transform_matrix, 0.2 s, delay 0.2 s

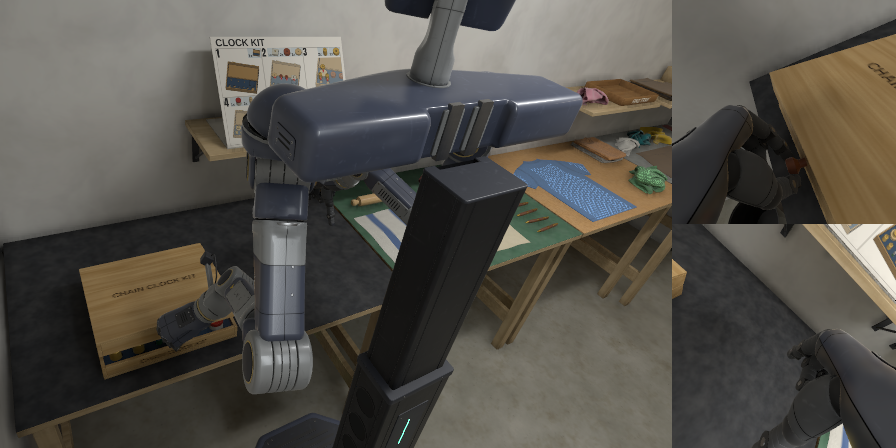R 392 -89 260, -1 1 -100, 99 13 -1, 71, tips 15 -12 123, 15 104 124, 6 44 74, -10 40 66, -21 39 60. L 254 353 104, 34 0 -94, -1 -100 0, 5, tips 15 -32 125, 19 -59 125, 7 -45 62, -10 -43 56, -22 -42 51. Base. Camera -476 520 996, 64 -50 -59, -52 -84 15
right matrix: -0.126 0.992 -0.008 0.392 0.992 0.126 0.008 -0.089 0.008 -0.007 -1.000 0.260; gripper: 0.071; thumb: 0.015 -0.012 0.123; index: 0.015 0.104 0.124; middle: 0.006 0.044 0.074; ring: -0.010 0.040 0.066; little: -0.021 0.039 0.060
left matrix: 0.940 -0.012 0.340 0.254 -0.012 -1.000 -0.003 0.353 0.340 -0.001 -0.941 0.104; gripper: 0.005; thumb: 0.015 -0.032 0.125; index: 0.019 -0.059 0.125; middle: 0.007 -0.045 0.062; ring: -0.010 -0.043 0.056; little: -0.022 -0.042 0.051
base: 0.000 0.000 0.000

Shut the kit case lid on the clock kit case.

right matrix: -0.126 0.992 -0.008 0.392 0.992 0.126 0.008 -0.089 0.009 -0.007 -1.000 0.260; index: 0.015 0.105 0.124
left matrix: 0.941 -0.014 0.338 0.250 -0.013 -1.000 -0.004 0.352 0.338 -0.001 -0.941 0.069; gripper: 0.000; thumb: 0.019 -0.052 0.117; index: 0.019 -0.041 0.118; little: -0.021 -0.041 0.051
